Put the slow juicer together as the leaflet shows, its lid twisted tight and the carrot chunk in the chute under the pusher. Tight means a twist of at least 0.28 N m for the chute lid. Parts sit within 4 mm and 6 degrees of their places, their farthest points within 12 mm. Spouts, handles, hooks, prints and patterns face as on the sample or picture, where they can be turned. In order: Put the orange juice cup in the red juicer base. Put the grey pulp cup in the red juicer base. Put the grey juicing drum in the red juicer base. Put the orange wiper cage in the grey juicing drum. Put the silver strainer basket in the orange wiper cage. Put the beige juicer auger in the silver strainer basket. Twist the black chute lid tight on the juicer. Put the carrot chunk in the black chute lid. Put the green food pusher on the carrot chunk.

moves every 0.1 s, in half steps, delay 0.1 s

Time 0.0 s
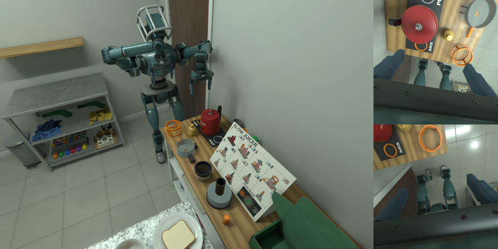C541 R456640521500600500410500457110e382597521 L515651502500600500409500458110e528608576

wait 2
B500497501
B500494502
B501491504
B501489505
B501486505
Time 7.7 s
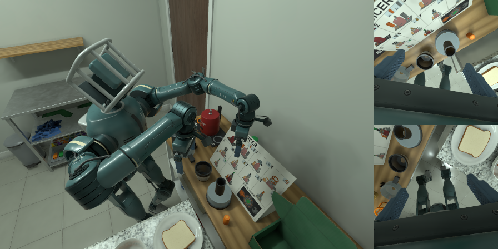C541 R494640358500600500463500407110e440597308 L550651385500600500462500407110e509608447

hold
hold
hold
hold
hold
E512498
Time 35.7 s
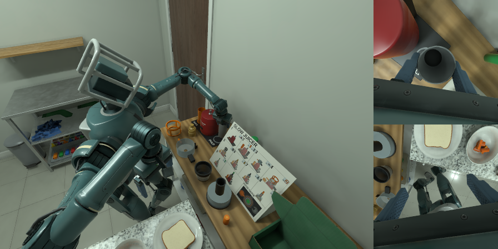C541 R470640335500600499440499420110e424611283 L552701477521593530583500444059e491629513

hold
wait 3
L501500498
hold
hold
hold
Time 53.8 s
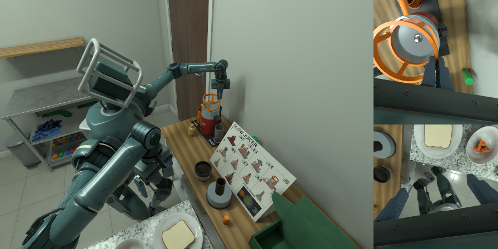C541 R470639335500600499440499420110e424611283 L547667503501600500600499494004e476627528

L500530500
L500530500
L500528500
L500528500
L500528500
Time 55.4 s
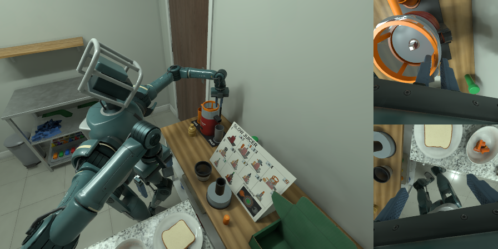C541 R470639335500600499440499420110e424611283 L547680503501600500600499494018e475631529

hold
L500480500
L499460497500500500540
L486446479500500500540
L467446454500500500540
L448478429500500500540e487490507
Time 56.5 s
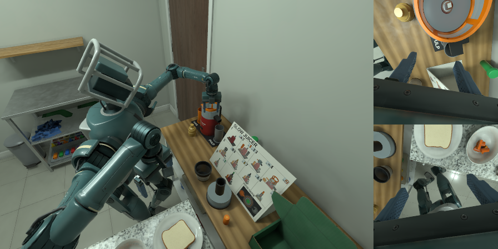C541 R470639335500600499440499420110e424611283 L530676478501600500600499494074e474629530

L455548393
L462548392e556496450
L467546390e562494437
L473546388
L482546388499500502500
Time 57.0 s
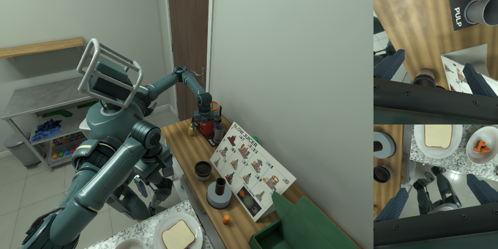C541 R470639335500600499440499420110e424610283 L518689449501600500600499494110e487629518

L487546386
L493544385
L498546387e547518396
L501548400e536518402
L501548418
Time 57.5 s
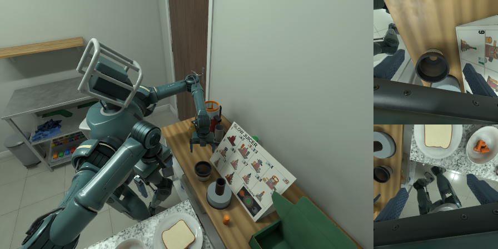C541 R470639335500600499440499420110e424610283 L514702418500600500600500494110e504633492

L502542447
L503534472
L503518490
hold
hold
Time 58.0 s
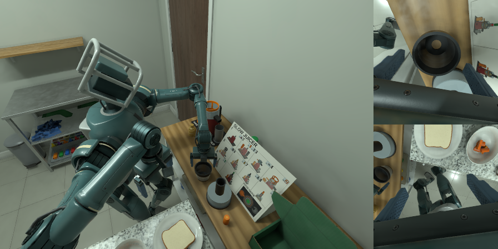C541 R470639335500600499440499420110e424611283 L514712405500600500600500494110e507638478

hold
L500500500
hold
L500508500
L501522498
L503532499
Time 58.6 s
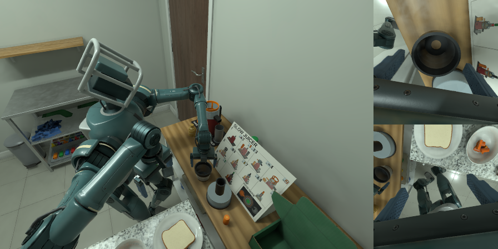C541 R470639335500600499440499420110e424611283 L514713405500600500600500494110e507639478

L500532500
L500524500
L500510500
hold
L500500500500500500483
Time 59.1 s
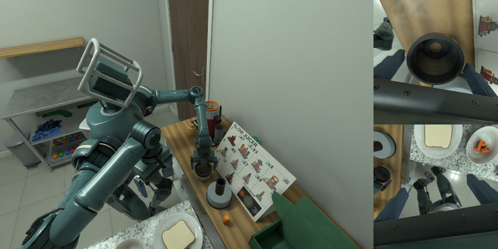C541 R470639335500600499440499420110e424611283 L515719405500600500600500494110e507642477

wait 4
L500500500500500500494
hold
hold
L500478500
L501454507
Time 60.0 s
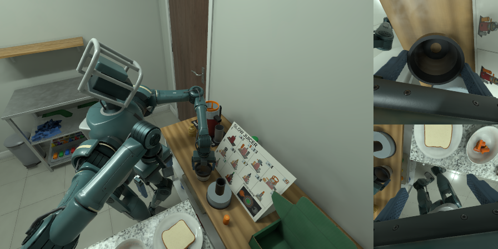C541 R470639335500600499440499420110e424611283 L515719405500600500600500494097e507642477

L507432535
L514420567
L516414589
L518418598
L519420601
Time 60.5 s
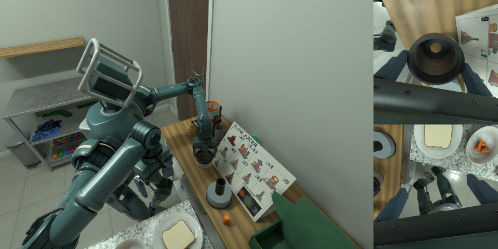C541 R470639335500600499440500420110e424611283 L517701418500600500600500494097e504633491

L520422604e450468587
L519422605e445468580
L519422605
L520422604
L520424604
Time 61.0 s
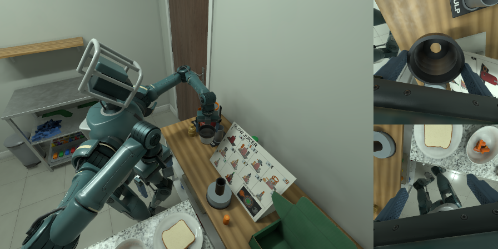C541 R470640335500600499440500420110e424611283 L522679446500600500600500494097e490625514

L521422606
L522422605
L522422605
L522424605e466488523
L522430609
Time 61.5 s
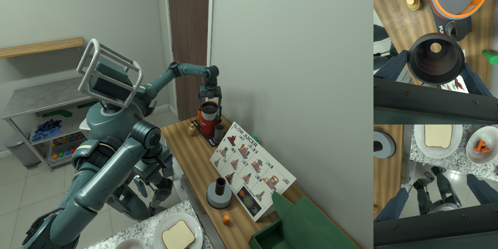C541 R470639335500600499440500420110e424611283 L528658474500600500600500494097e477624527

L521444611
L521482602
L517522582
L511542550
L504540520
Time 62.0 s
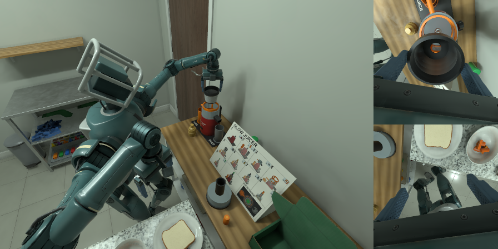C541 R470639335500600499440499420110e424611283 L533650501500600500600500494097e470625531

L501524503
hold
L500500500
hold
L500500500
L500512500
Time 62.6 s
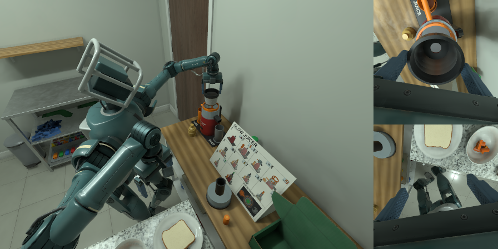C541 R470639335500600499440499420110e424611283 L533655504500600500600500494097e469627533

L501528498
L500534500
L500532500
L500528500
L500528500
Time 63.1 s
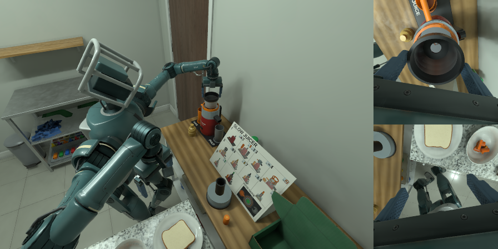C541 R470639335500600499440499420110e424611283 L534663504500600500600500494097e468629534

L500530500
L500530500
L500530500
L500530500
L497530501
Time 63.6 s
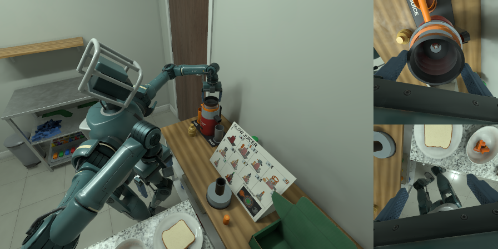C541 R470639335500600499440499420110e424611283 L534671504500600500600500494097e467632535

L497526501
L500522500
L500516500
L500508500
hold
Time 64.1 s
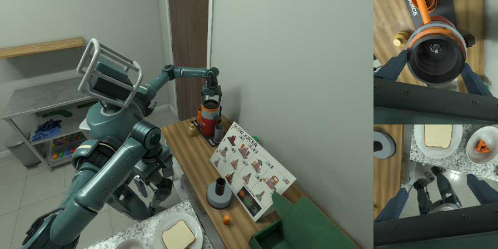C541 R470639335500600499440499420110e424611283 L533677504500600500600500494097e466633535

hold
L500500500502500501513
hold
L500500500500500500500
hold
hold
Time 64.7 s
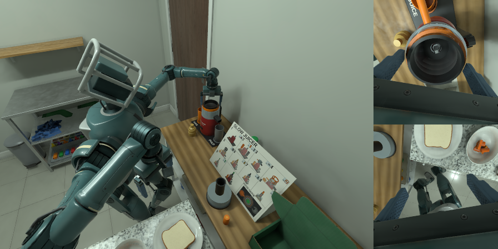C541 R470639335500600499440499420110e424611283 L534677504499600501600501494110e466633535

hold
L499478497500502500500e501488498
L491458491500508500460
L461454471499528497460
L428464455499550497460
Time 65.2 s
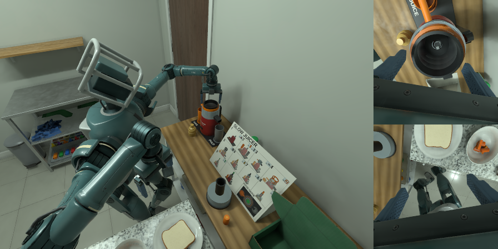C541 R470639335500600499440499420110e424611283 L532672502500600500599500489100e466632535

L411486454500562504460
L410516462501562512463
L420552494498552508500
L433580527495542497500
L452598534497540487500
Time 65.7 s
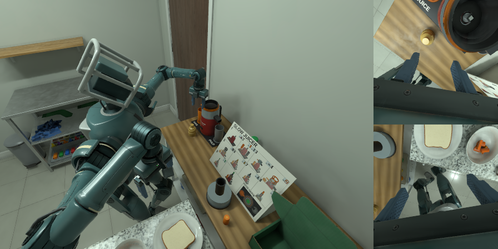C541 R470640335500600499440499420110e424611283 L510676495497600501581502441055e455635540

L471604523505544480500
L477600502513546482500
L474594485515542487500e476512499
L480578481510534494500
L491556487506524496500
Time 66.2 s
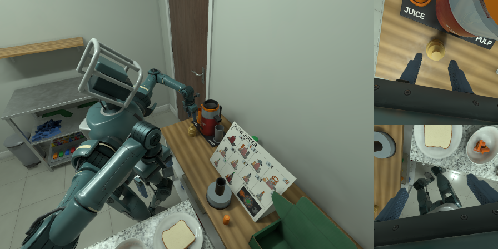C541 R470640335500600499440500420110e424611283 L502703497512599506552499414050e438642544

L496528494503512499500
L498508499
hold
L500500500
L501502498
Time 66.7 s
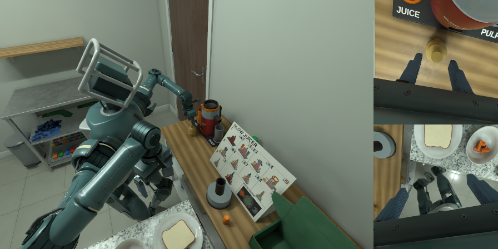C541 R470639335500600499440499420110e424611283 L501708496513599507545500410050e439642544

L503514499
L505526498
L505530498
L503528499
L502526501
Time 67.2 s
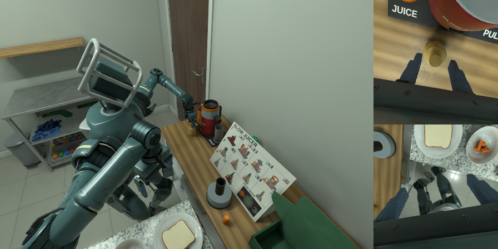C541 R470639335500600499440499420110e424611283 L502714496513599507545500411050e441642543

L502524501
L502514501
L500504500
hold
L500500500500498500460
hold
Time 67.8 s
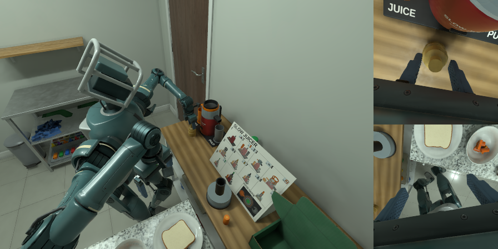C541 R470639335500600499440499420110e424611283 L502718496513599507545500411050e443642543

L500500500500500500500
hold
hold
hold
hold
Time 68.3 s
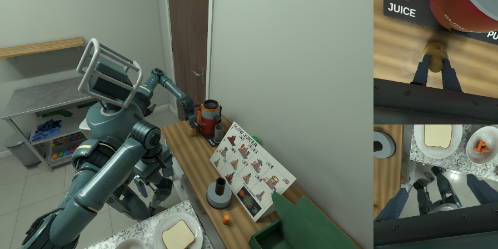C541 R470639335500600499440499420110e424611283 L502718496513599507545500411023e443642543

hold
L501476498
L504450497
L508422493
L512402488499500502500
L512392486497500505500
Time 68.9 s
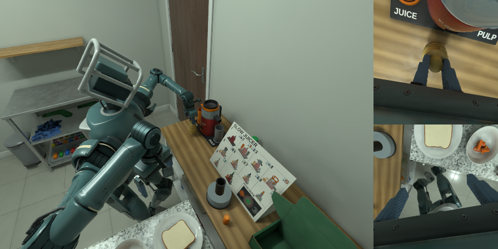C541 R470639335500600499440499420110e424611283 L503705495513599507545500411023e442641543

L512390484496498509500
L512392484495498511500
L514390485495498511500
L513390487496500507500
L517392488497500505500
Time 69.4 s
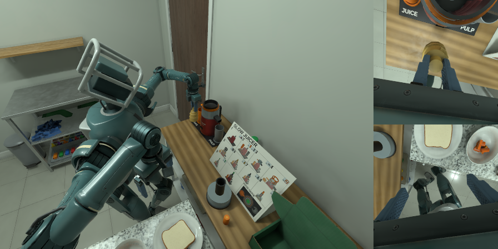C541 R470639335500600499440499420110e424611283 L506675491505600502546500411023e450638542

L525394495e546460480
L538400503501498498500e545454478
L559418520504498493500
L575444537504500491500
L584478551505500489500
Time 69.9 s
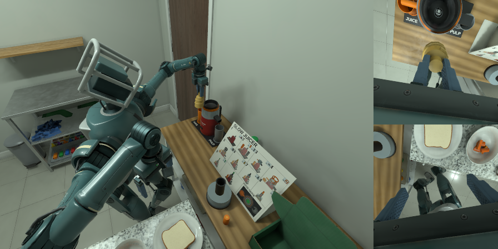C541 R470639335500600499440499420110e424611283 L517649492506600503547500412023e462628537

L582508556508498488500
L564522547507498490500
L544522533
L522514518502500496500
hold
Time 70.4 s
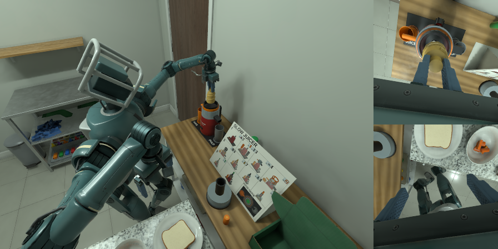C541 R470639335500600499440499420110e424611283 L534651504512599507548500412023e467627534

hold
hold
L498512499
L498524499
L498530499
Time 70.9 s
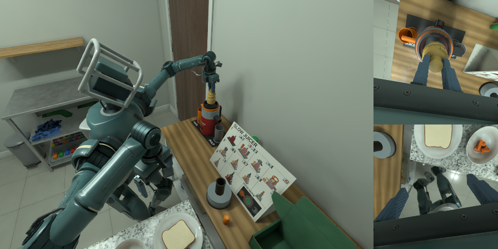C541 R470639335500600499440499420110e424611283 L534653504513599507548500412023e466628534

L500528500
L500528500
L500528500
L500528500
L498528499
